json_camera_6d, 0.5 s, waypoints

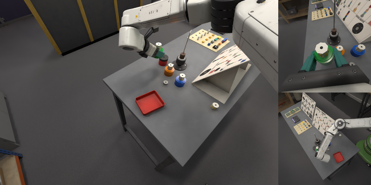R 98 -219 659, 62 -5 78, 63 63 -46, 55. Base. Head -36 54. Camera 545, 0 -59 -81
{"arm": {"position": [0.098, -0.219, 0.659], "rotation": [0.467, -0.775, -0.425, 0.628, 0.629, -0.458], "gripper": 0.055}, "base": [0.000, 0.000, 0.000], "head": [-0.627, 0.943]}

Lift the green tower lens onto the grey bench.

{"arm": {"position": [0.087, -0.166, 0.721], "rotation": [0.463, -0.779, -0.423, 0.634, 0.625, -0.456], "gripper": 0.048}, "base": [0.000, 0.001, 0.000], "head": [-0.626, 0.943]}
